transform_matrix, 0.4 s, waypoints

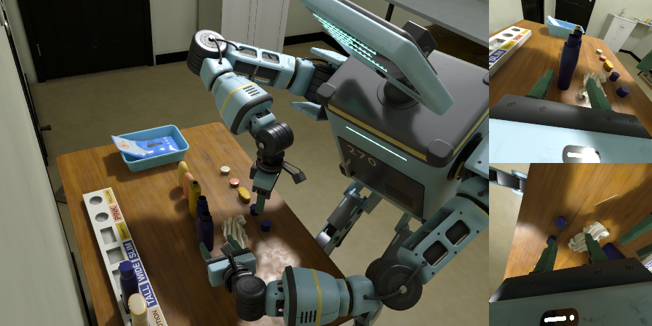R 359 -170 820, 3 -1 -100, 89 46 2, 54. L 524 -166 774, -33 -91 -24, -94 34 0, 64. Base. Camera 989 350 1598, -56 -54 -62, -73 68 7
right matrix: -0.456 0.890 0.030 0.359 0.890 0.456 -0.009 -0.170 -0.021 0.023 -1.000 0.820; gripper: 0.054
left matrix: -0.078 -0.941 -0.328 0.524 -0.228 0.337 -0.913 -0.166 0.970 0.003 -0.241 0.774; gripper: 0.064
base: 0.000 0.000 0.000

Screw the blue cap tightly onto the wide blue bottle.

right matrix: -0.575 0.818 0.007 0.334 0.818 0.575 -0.005 -0.168 -0.008 0.003 -1.000 0.765
left matrix: -0.074 -0.949 -0.308 0.524 -0.229 0.317 -0.920 -0.168 0.970 0.002 -0.241 0.773
